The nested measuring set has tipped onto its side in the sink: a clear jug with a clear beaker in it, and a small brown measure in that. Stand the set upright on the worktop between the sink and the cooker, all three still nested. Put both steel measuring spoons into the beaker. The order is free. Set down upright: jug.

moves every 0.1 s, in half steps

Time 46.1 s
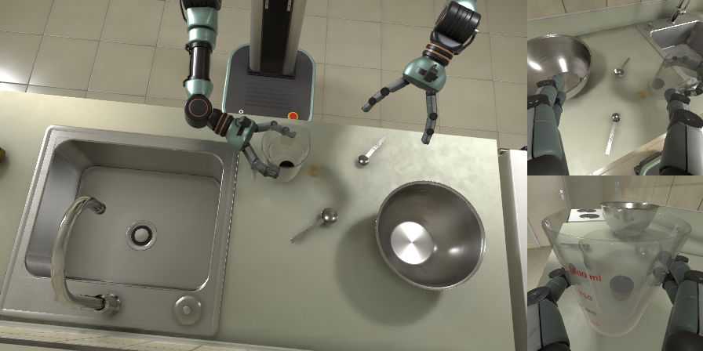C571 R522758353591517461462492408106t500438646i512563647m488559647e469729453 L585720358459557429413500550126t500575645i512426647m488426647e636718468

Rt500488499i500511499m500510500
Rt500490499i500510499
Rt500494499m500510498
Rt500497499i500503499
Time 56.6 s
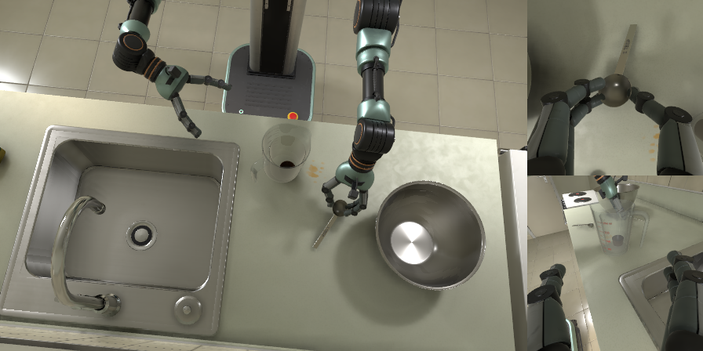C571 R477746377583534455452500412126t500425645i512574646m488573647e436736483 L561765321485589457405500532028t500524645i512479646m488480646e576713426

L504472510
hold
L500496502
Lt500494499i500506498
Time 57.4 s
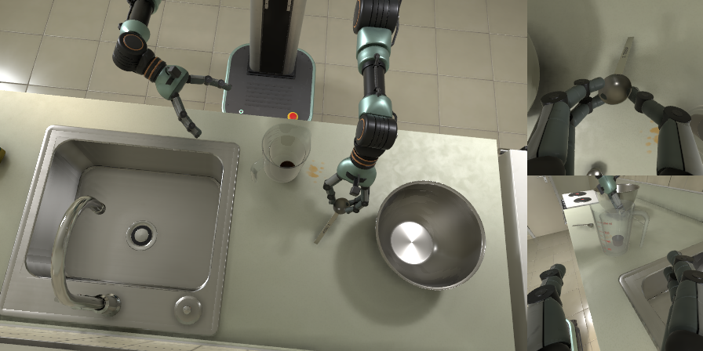C571 R477746377583534455452500412126t500425645i512574646m488573647e436736483 L561762322485589457405500532026t500523645i512479646m488482646e576714427

L496468511
L492460513
L490452516
L490450516
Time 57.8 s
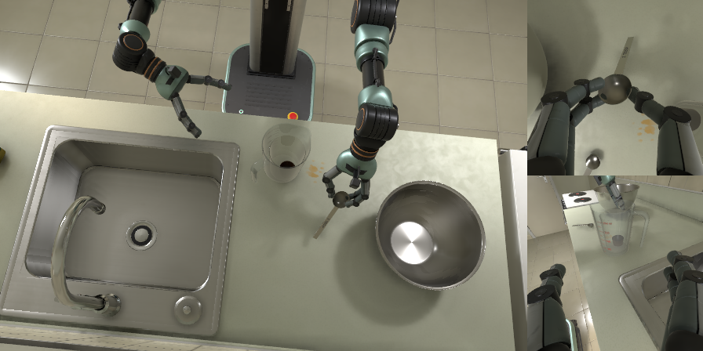C571 R477746377583534455452500412126t500425645i512574646m488573647e436736483 L559754324485589457405500532026t500523645i512479646m488482646e575715428

L490450516
L490450516
L492456513
L494466511
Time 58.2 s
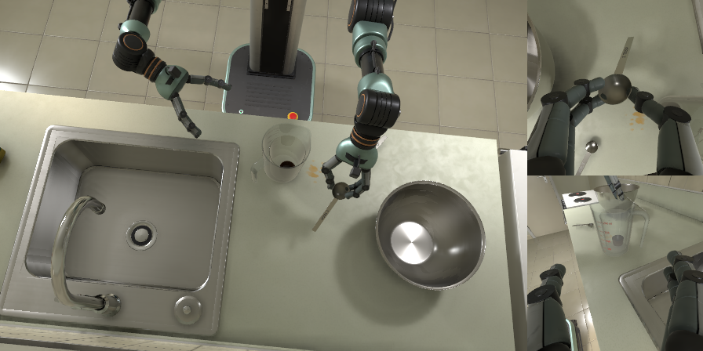C571 R477746377583534455452500412126t500425645i512574646m488573647e436736483 L557745327485589457405500532026t500523645i512479646m488482646e574716428

L495480507
hold
hold
hold
hold
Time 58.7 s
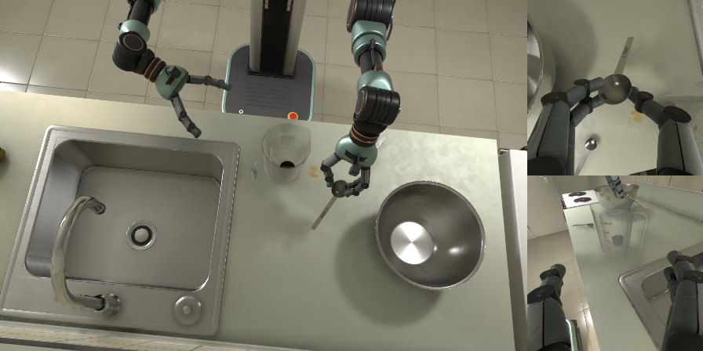C571 R477746377583534455452500412126t500425645i512574646m488573647e436736483 L556743327485589457405500532026t500523645i512479646m488482646e573715428

L501494504496508499500
L499486506491516495500
L496478511484530488500
L490468514477542483500
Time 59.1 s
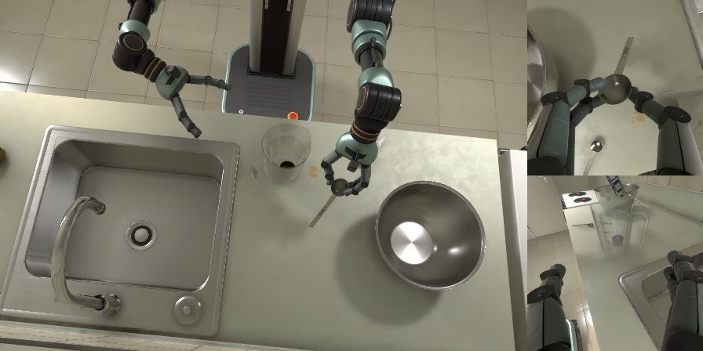C571 R477746377583534455452500412126t500425645i512574646m488573647e436736483 L556741328484587453410506543026t500523645i512479646m488482646e573717430

L484462517472554480500
L482458517470560478500t500493498i500507497m500504499
L481458517468562477500t500492497i500508497m500505499
L480460515468560477500t500491497i500509497
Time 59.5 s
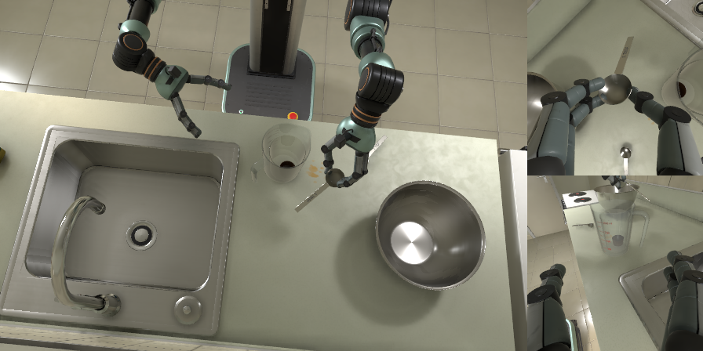C571 R477746377583534455452500412126t500425645i512574646m488573647e436736483 L552733331475579444437530571026t500523645i512479646m488482646e573722435

L480460515468558477500t500490497i500510497m500506499
L481460517466560475500
L481460517465560473500
L481462517465558473500m500506498
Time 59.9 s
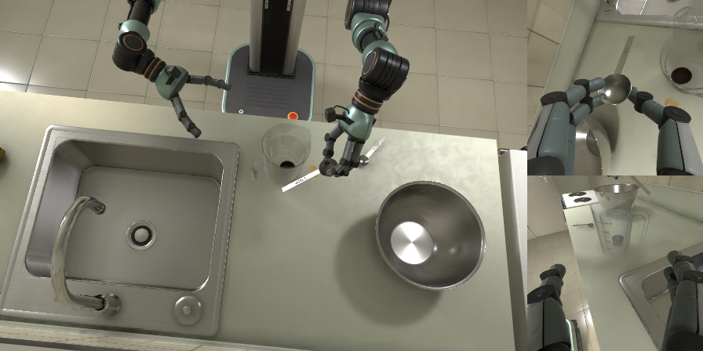C571 R477746377583534455452500412126t500425645i512574646m488573647e436736483 L547725333464571439477556579025t500523645i512479646m488482646e575724437

L479460520465560473500
L479464520466558475500
L479464520465560473500
L481468519465558473500
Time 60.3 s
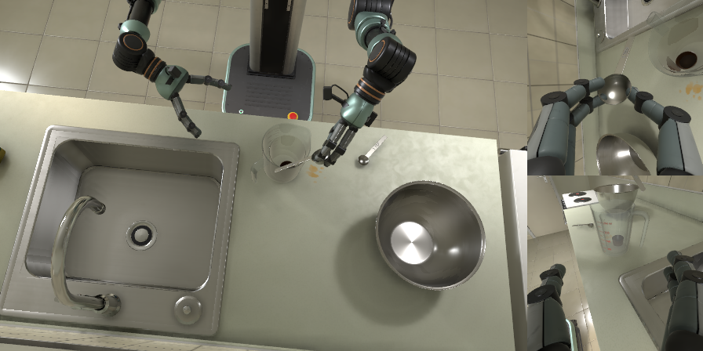C571 R477746377583534455452500412126t500425645i512574646m488573647e436736483 L542718337451564440520575563025t500523645i512479646m488482646e577725438

L481466521463558472500
L481472521465556473500
L481474521465556473500
L481476521463558473500
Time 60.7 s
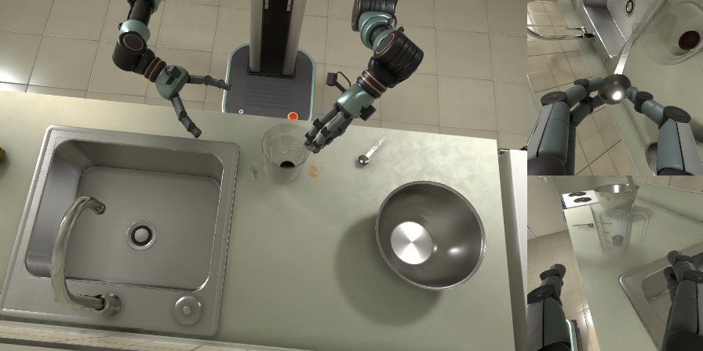C571 R477746377583534455452500412126t500425645i512574646m488573647e436736483 L538712341440560447555579528025t500523645i512479646m488482646e579724436

L481478523463558473500
L483480523463556473500
L483482523463556473500
L483484523463558473500t500495499i500508497m500503499
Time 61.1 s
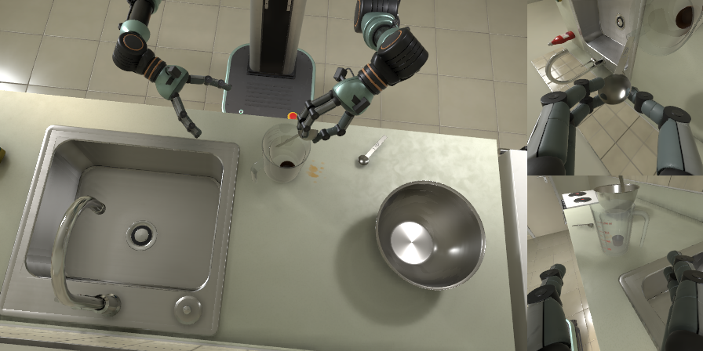C571 R477746377583534455452500412126t500425645i512574646m488573647e436736483 L534708346432560457571568482025t500523645i512479646m488482646e579722434

L481486523461558474500t500494498i500509497m500504499
L481492523461558474500t500492498i500510497
L483496523464558475500t500491497m500505498
L485498523464558475500
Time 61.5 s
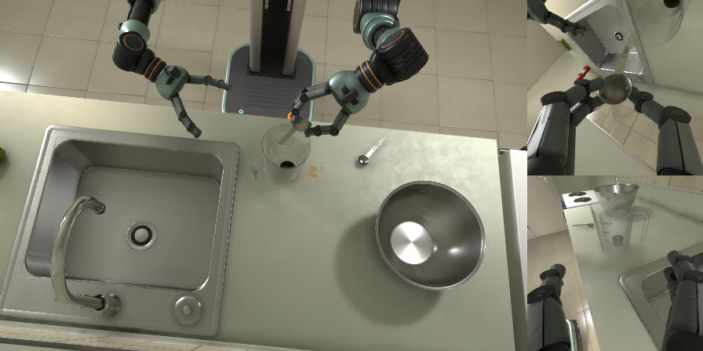C571 R477746377583534455452500412126t500425645i512574646m488573647e436736483 L530707350428563470565544438026t500523645i512479646m488482646e577718431

L487502522466554477500
L487504520471548480500
L492504513479536485500
L495500509484524490500t500495499i500508497m500503500
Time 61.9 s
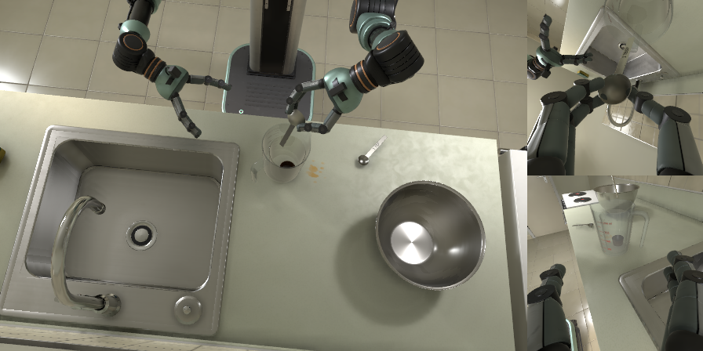C571 R477746377583534455452500412126t500425645i512574646m488573647e436736483 L527708354429568481543520412025t500523645i512479646m488482646e575716429

L499498506
L501500504498502498500
Lm500503499
hold
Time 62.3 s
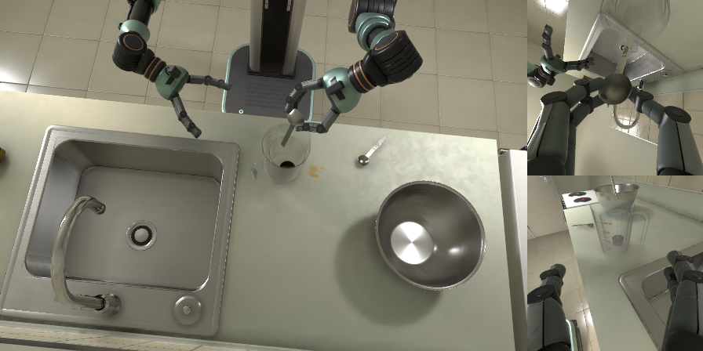C571 R477746377583534455452500412126t500425645i512574646m488573647e436736483 L527708354430569482540516410026t500524645i512479646m488482647e574716428

L501500504
L498518502
L494542501502500498500
L489568498503500495500
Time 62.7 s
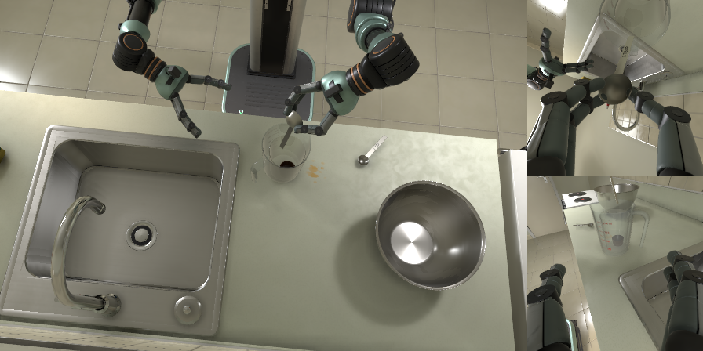C571 R477746377583534455452500412126t500425645i512574646m488573647e436736483 L527712354430569482540517410026t500524645i512479646m488482646e573717430

L488588498505500493500
L489592498503500495500
L492588499503500495500
L496576501
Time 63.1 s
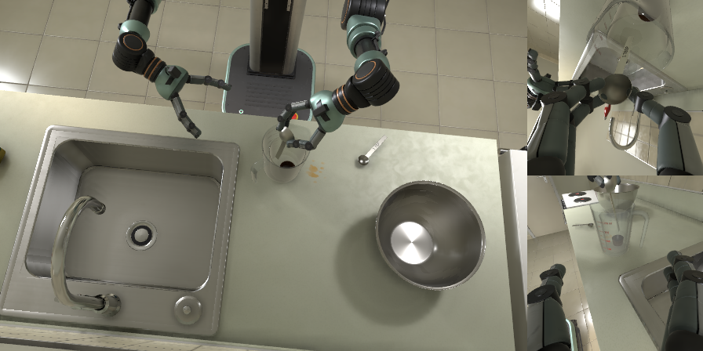C571 R477746377583534455452500412126t500425645i512574646m488573647e436736483 L524731353433572484540518410026t500524645i512479646m488482646e571722435

L496564501
L498546502
L500526502
L500512502500500498500
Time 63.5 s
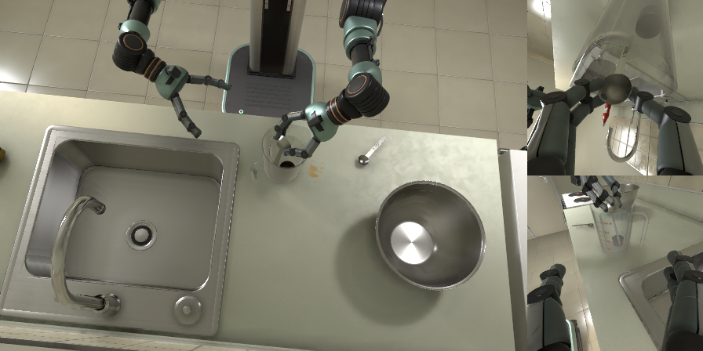C571 R477746377583534455452500412126t500425645i512574646m488573647e436736483 L523741353433573484540518410026t500524645i512479646m488482646e571724437

hold
hold
hold
L502496502t500497499i500504499m500501500
L502494502t500501500i500501500m500501500
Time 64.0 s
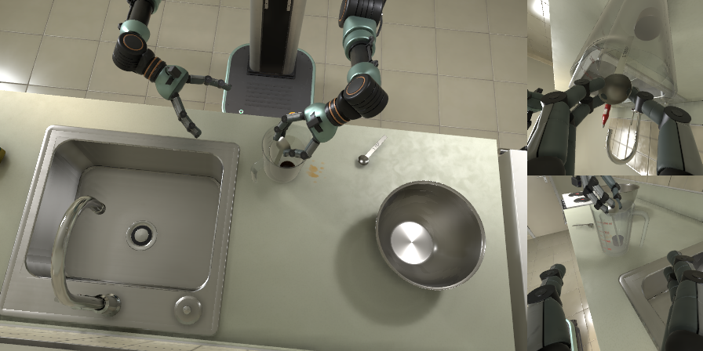C571 R477746377583534455452500412126t500425645i512574646m488573647e436736483 L523742353434573484540518410027t500524645i512479646m488482647e571724437

Lt500502500i500498500m500498500
L501494504t500503500i500497500m500497500
L501494504t500504500i500495500m500495500
L500492502t500512500i500488500m500485500
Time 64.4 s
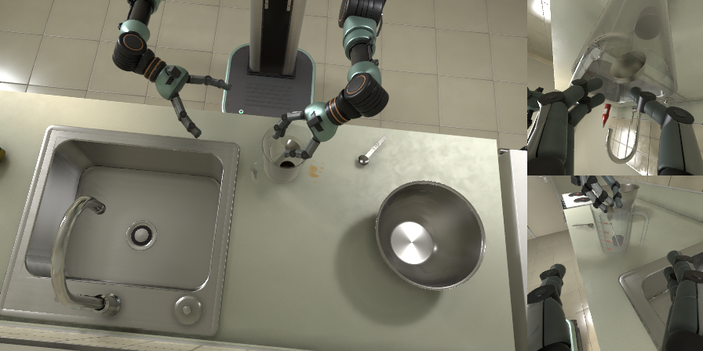C571 R477746377583534455452500412126t500425645i512574646m488573647e436736483 L523741353434573484541518410035t500528645i512475646m488478647e571724437

L502480502t500515500i500484500m500481500
L505466503t500511500
L511446504
L515434506
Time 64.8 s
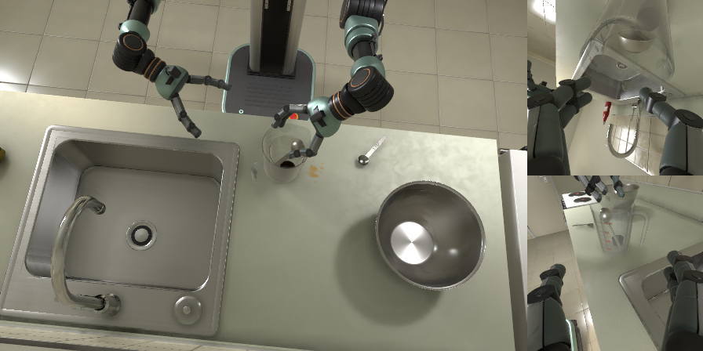C571 R477746377583534455452500412126t500425645i512574646m488573647e436736483 L524735353434573484541518410062t500541645i512462646m488461647e571722436

L523432506
L526444508
L517466507
hold
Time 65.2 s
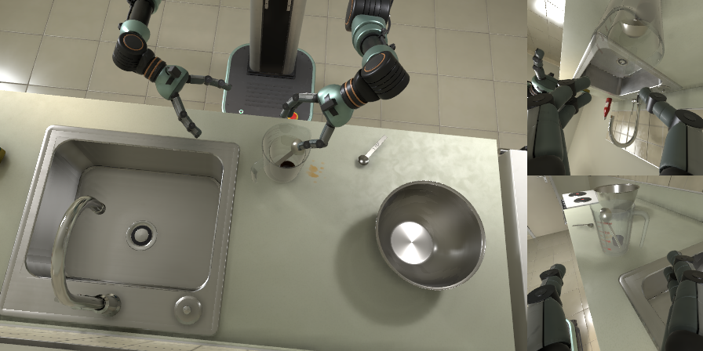C571 R477746377583534455452500412126t500425645i512574646m488573647e436736483 L528724354434573484541518410063t500541645i512461646m488460647e573720433

L502498502
hold
Li500499500
Lt500505501i500494501m500495501
Lt500516503i500483503m500484503
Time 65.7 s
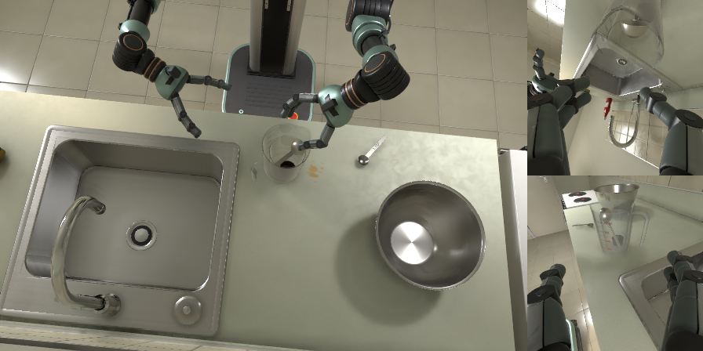C571 R477746377583534455452500412126t500425645i512574646m488573647e436736483 L528724354434573484540518410066t500542646i512459647m488459647e574720432

Lt500526502i500475502m500473501
Lt500528498i500477499m500473498
Lt500518497i500482497m500481497
Lt500509498m500491498
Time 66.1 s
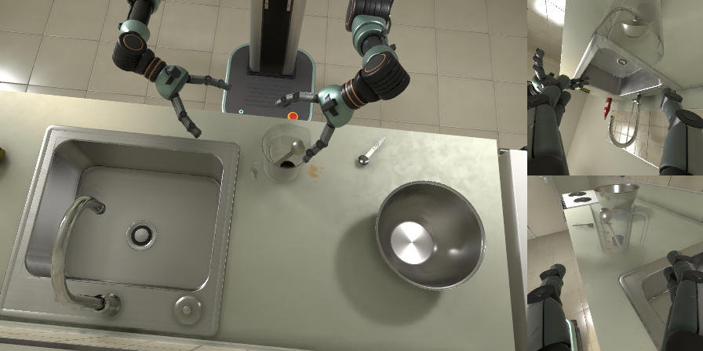C571 R477746377583534455452500412126t500425645i512574646m488573647e436736483 L528724354434573484540518410120t500570647i512434648m488432648e574720432

hold
hold
L515504508502498498500t500495500i500504500m500504500
L533514515503496493500t500488500i500512500m500512500
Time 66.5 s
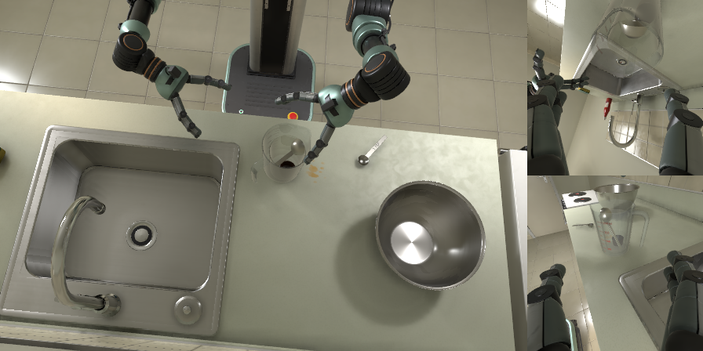C571 R477746377583534455452500412126t500425645i512574646m488573647e436736483 L529724354434574485541518411126t500574646i512428647m488428647e574720433

L558526523504494487500t500489500i500512500m500512500
L577538526505492483500t500490500i500511500m500511500
L587544526505490481500t500493500i500511500m500511500
L589548524505490479500t500494500i500511500m500511500
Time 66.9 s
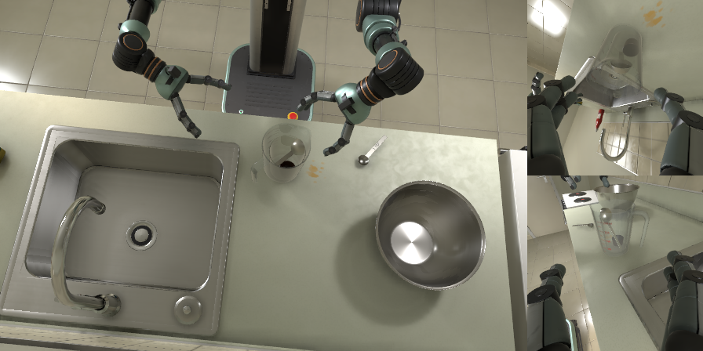C571 R477746377583534455452500412126t500425645i512574646m488573647e436736483 L541731358442580484547516413103t500561646i512442647m488441647e582725437

L586550521507488479500t500495500i500511500m500511500
L586554517506488477500t500494499i500511496m500511497
L581556513506488477500t500492499i500512492m500511493
L579558512508486474500t500492499i500513485m500512486
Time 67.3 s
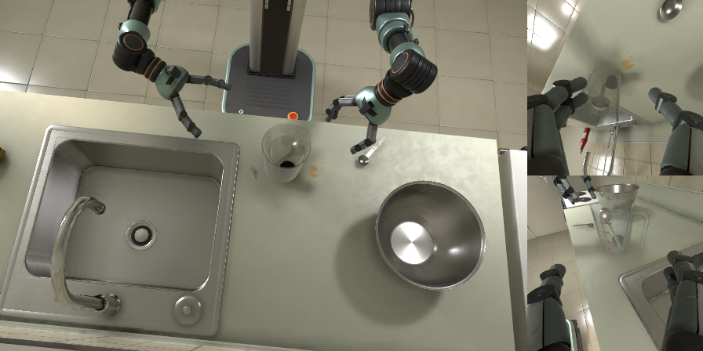C571 R477746377583534455452500412126t500425645i512574646m488573647e436736483 L561743362458589483557511419076t500552646i512459643m488458644e591728442

L581560511510486472500t500491497i500512488m500512487
L581558511512486472500t500491493i500511492m500511491
L579556514514486471500t500491490i500510497m500510496
L579556516516486471500t500487487i500506499m500506499
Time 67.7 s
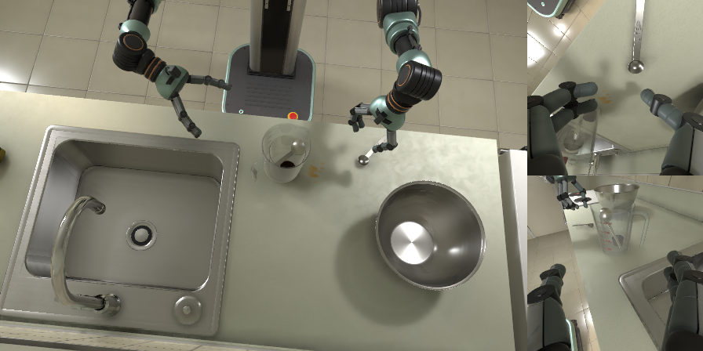C571 R477746377583534455452500412126t500425645i512574646m488573647e436736483 L578756364478597488567506426050t500540639i512474631m488473631e596729445

L576548518518488471500t500489491i500505500m500505500
L570544521518488473500t500492495i500504500m500505500
L551546528515492479500t500494498
L534550533510494486500t500495500m500502500
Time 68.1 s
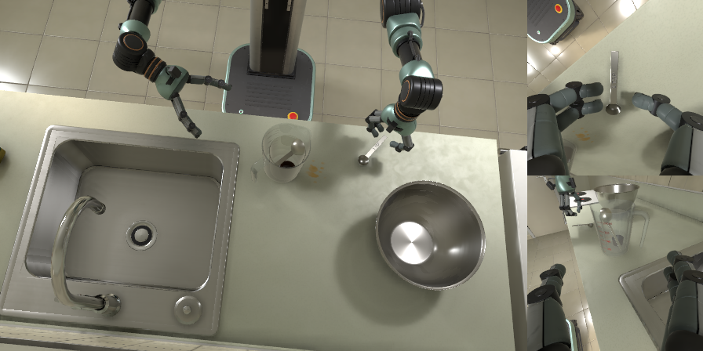C571 R477746377583534455452500412126t500425645i512574646m488573647e436736483 L593766368496600499573502431032t500528629i512479630m488479631e598729446

L515542530t500494500
L505526519t500495499m500501499
L500512510500500498500t500497500m500501500
Lt500500499i500501500m500502500
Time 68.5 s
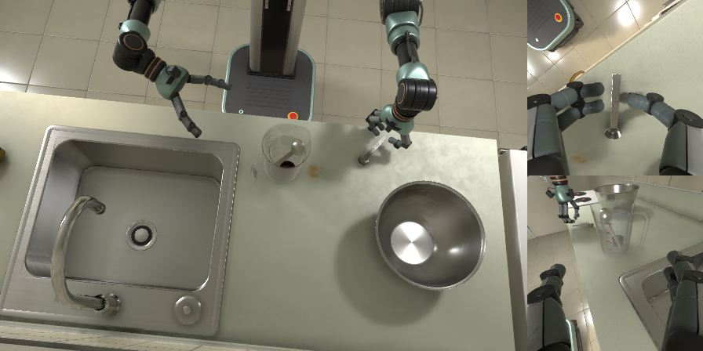C571 R477746378583534455452500412126t500425645i512574646m488573647e436736483 L595773373500600500574501432025t500522629i512480630m488480630e599731450

Lt500500501i500499500m500500501
L500498502i500499500m500499500
hold
L501500504
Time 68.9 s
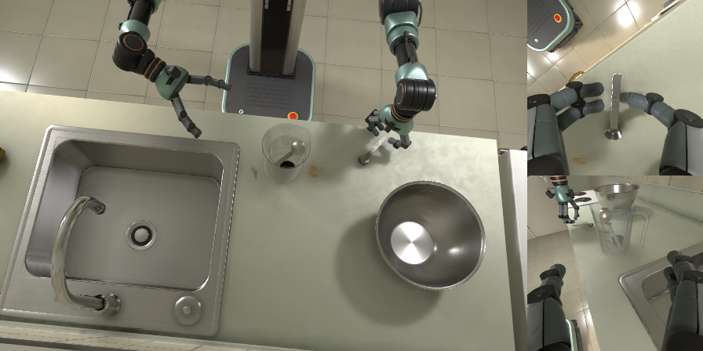C571 R477746377583534455452500412126t500425645i512574646m488573647e436736483 L595773372500600500574500432026t500522630i512479630m488480630e598731450

L501504504
L500508502
L498508502
L498508502
